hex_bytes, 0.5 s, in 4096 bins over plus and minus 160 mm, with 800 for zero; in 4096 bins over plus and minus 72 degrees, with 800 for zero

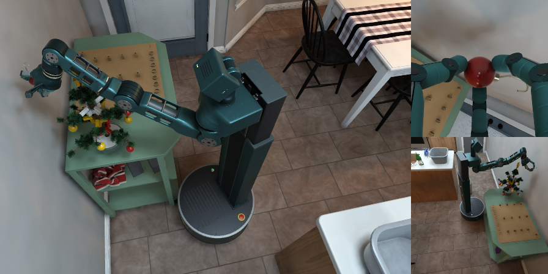R -632 779 735, -77 52 37, -18 -73 66, 33, tips 0 -25 152, 22 12 153, -21 12 152. Base. Camera 2048, 2 85 53, 100 -2 0

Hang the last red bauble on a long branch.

98924582795275E8D6E0B8008008007F37FF80180E80C800800800800
